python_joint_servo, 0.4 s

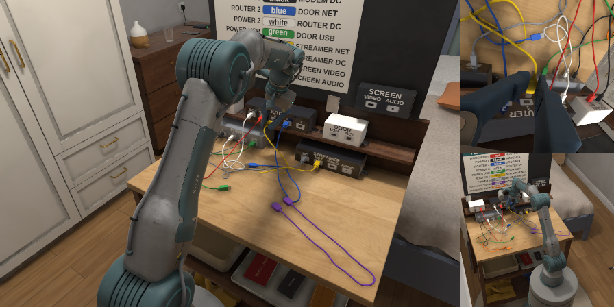R joints 5 35 74 19 65 -1, 700 13 149, 15 28 -95, 16 94 30, 14. Torso joints 22. Base. Camera -169 -275 645, 74 37 -56, 41 -91 -5
arm.servo_j([0.089, 0.604, 1.286, 0.327, 1.138, -0.024])
arm.gripper.move(0.014)
torso.move(0.022)
base.move(0.000, 0.000, 0.000)

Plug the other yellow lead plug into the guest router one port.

arm.servo_j([0.083, 0.680, 1.190, 0.331, 1.164, -0.046])
arm.gripper.move(0.007)
